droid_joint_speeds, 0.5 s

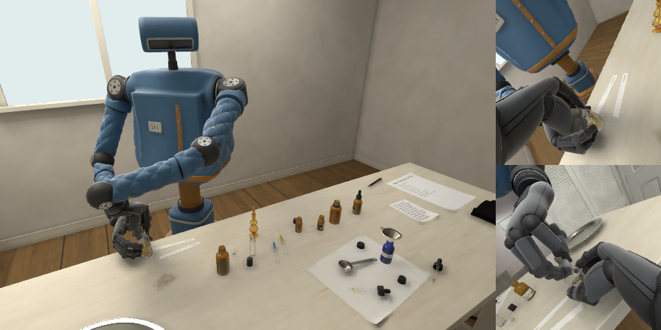R joints 22 17 -58 81 -140 3 -114, 458 79 947, 1 95 -30, 100 -1 1, 31, tips 18 22 124, 26 69 125, 6 70 124, -14 67 121. L joints 68 7 -78 51 96 -105 -126, 459 83 993, 0 0 -100, 99 15 0, 17, tips 17 -30 123, 25 -64 125, 6 -63 124, -13 -42 58. Torso joints 514. Camera 1040 618 1537, -87 -27 -40, -29 96 -1

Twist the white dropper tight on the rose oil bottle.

[0.00, 0.00, 0.00, 0.00, 0.00, 0.00, 0.00, 0.83, 0.000, 0.000, 0.000, 0.000, 0.000, 0.000, 0.000, 0.000, 0.000, 0.000, 0.000, 0.000, 0.02, -0.07, -0.05, -0.06, -0.06, -0.08, -0.21, 0.78, -0.002, 0.017, 0.002, 0.000, -0.013, 0.003, 0.000, -0.005, 0.001, 0.000, 0.000, 0.000, 0.000]
